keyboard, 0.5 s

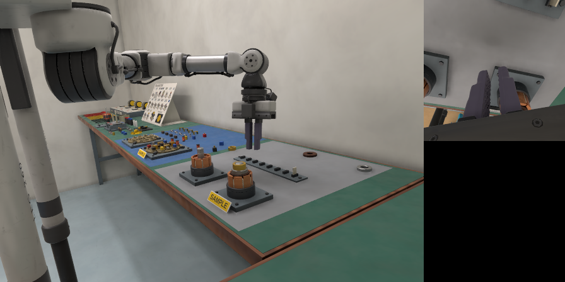R 97 201 768, -8 99 -12, 85 1 -53, 12. Base. Camera 305, -2 23 97, 100 8 0

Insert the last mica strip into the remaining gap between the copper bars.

> d90 f40 s13 k4 e25 j4
